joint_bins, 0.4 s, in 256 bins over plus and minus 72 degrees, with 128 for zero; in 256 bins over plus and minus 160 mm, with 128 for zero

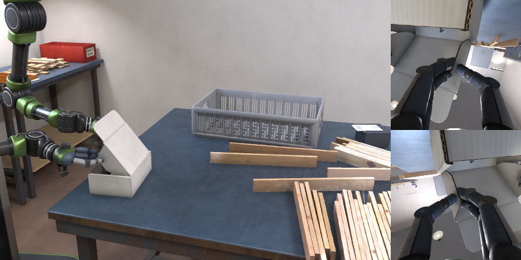R joints -40 -31 117 -80 -66 -6, 447 -117 132, 95 25 -20, -25 97 5, 0, tips 0 -6 143, 12 9 147, -12 7 145. L joints -31 -29 116 -78 -45 -11, 470 91 133, 88 -43 -19, 43 90 -5, 0, tips 0 9 143, 12 -7 147, -12 -5 145. Torso joints 639. Base. Camera 909 -1401 717, -9 94 -34, 100 10 -1

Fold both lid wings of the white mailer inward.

125 129 121 120 124 139 0 128 127 129 128 128 128 128 129 128 126 128 122 115 126 142 0 128 128 128 128 128 128 128 128 128 128 128 128 128
